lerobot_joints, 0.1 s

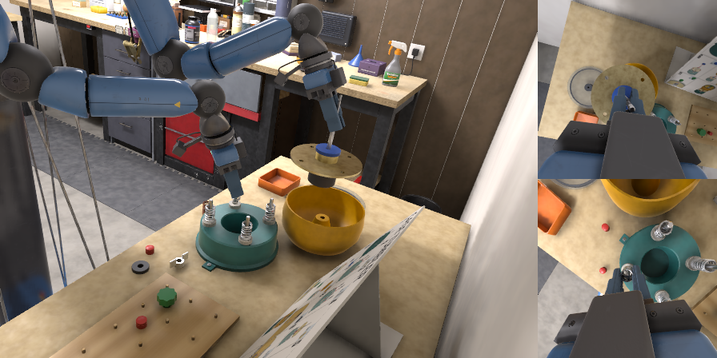R joints -48 25 65 0 -70 0, 469 220 110, 23 26 -94, 75 -66 0, 21. L joints 17 21 100 6 -92 -11, 628 357 279, 49 3 -87, 7 -100 0, 10. Torso joints 845. Camera 904 -464 572, -40 79 -47, 85 51 12
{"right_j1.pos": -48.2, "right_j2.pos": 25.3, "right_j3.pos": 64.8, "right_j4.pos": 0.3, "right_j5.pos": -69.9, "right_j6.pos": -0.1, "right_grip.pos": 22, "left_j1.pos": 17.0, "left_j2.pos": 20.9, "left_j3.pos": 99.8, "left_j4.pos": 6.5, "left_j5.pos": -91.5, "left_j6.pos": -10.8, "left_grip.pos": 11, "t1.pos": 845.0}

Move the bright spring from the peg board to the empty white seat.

{"right_j1.pos": -48.3, "right_j2.pos": 25.3, "right_j3.pos": 63.4, "right_j4.pos": 0.2, "right_j5.pos": -68.3, "right_j6.pos": 0.0, "right_grip.pos": 0, "left_j1.pos": 16.9, "left_j2.pos": 20.8, "left_j3.pos": 100.5, "left_j4.pos": 6.5, "left_j5.pos": -92.0, "left_j6.pos": -10.8, "left_grip.pos": 0, "t1.pos": 845.3}
